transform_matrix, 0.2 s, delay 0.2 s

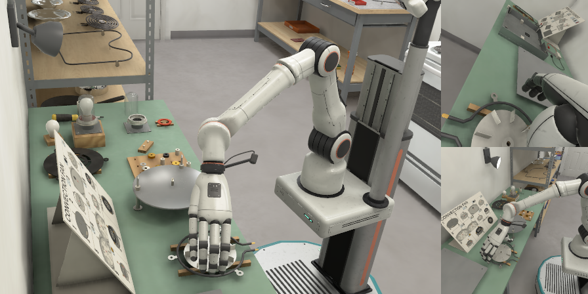R 613 230 54, 0 -1 -100, 42 91 0, 136, tips 21 -43 155, 30 176 156, 6 176 158, -18 177 152, -42 172 125. Base. Camera 1146 1112 919, -44 -76 -48, -88 47 8
matrix: -0.906 0.424 0.002 0.613 0.424 0.906 -0.005 0.230 -0.004 -0.004 -1.000 0.054; gripper: 0.136; thumb: 0.021 -0.043 0.155; index: 0.030 0.176 0.156; middle: 0.006 0.176 0.158; ring: -0.018 0.177 0.152; little: -0.042 0.172 0.125
base: 0.000 0.000 0.000

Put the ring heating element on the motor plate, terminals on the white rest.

matrix: -0.902 0.432 -0.004 0.616 0.432 0.902 0.010 0.215 0.008 0.008 -1.000 0.034; index: 0.030 0.176 0.157; middle: 0.005 0.176 0.158; little: -0.042 0.172 0.124
